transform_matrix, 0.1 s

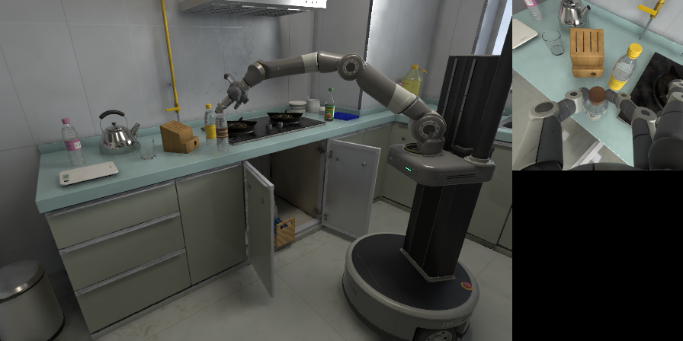R 890 -401 1028, 67 -38 -64, -47 -88 3, 23, tips 0 -25 175, 30 119 162, 0 21 178, -30 120 161. Base. Camera 859 1037 1290, -9 -92 -39, -99 11 -3
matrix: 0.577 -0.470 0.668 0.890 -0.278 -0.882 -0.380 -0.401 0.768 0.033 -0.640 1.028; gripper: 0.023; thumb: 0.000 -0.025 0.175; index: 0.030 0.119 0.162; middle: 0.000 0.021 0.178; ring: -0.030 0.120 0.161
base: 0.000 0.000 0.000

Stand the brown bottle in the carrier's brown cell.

matrix: 0.577 -0.470 0.669 0.891 -0.278 -0.882 -0.380 -0.401 0.768 0.033 -0.639 1.030; gripper: 0.008; thumb: 0.000 -0.001 0.165; index: 0.030 0.111 0.168; middle: 0.000 -0.016 0.158; ring: -0.030 0.112 0.167
